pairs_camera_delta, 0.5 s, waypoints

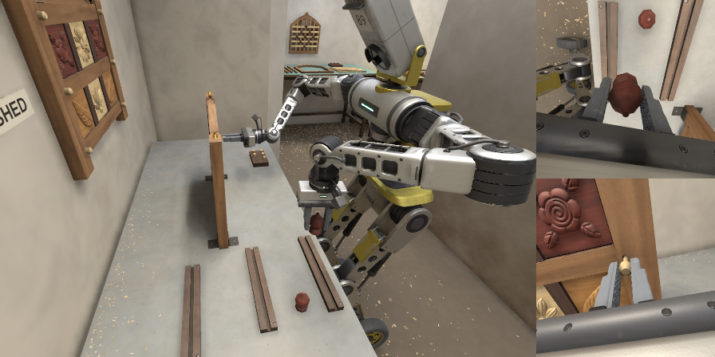R -183 -176 1202, -98 9 -19, -21 -52 83, 14. L 124 119 714, -3 85 53, -100 -1 -4, 37. Base. Camera 695, 3 -85 -53

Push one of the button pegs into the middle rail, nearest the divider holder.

R: position x=-10 y=+0 z=-3 rotation rx=+0.4 ry=+0.2 rz=-0.3 grip=+10 | L: grip=-10 | base forward=+0 left=+0 turn_left=+0.0
